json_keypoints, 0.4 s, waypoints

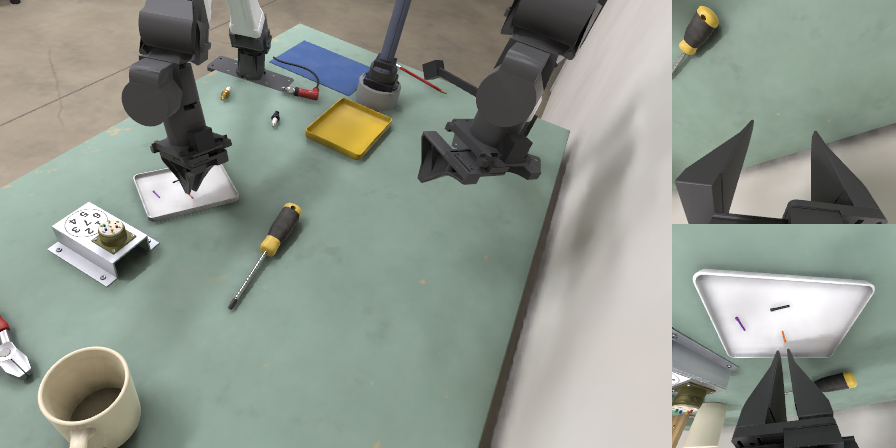R 500 -196 33, 17 31 -94, -90 44 -2, 10. L 428 182 166, 10 -4 -99, -64 76 -10, 75. Camera 974 135 555, -69 -12 -71, -32 94 15
{"right": {"points": [479.6, -232.3, 145.3, 513.3, -202.3, 33.0, 486.4, -189.0, 32.5]}, "left": {"points": [416.3, 187.1, 285.4, 397.9, 218.4, 161.6, 458.8, 146.1, 170.6]}}

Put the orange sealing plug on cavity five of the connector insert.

{"right": {"points": [480.5, -230.7, 140.0, 509.4, -201.4, 26.3, 482.7, -187.6, 27.0]}, "left": {"points": [416.2, 186.9, 285.5, 397.7, 218.2, 161.7, 458.6, 145.9, 170.8]}}
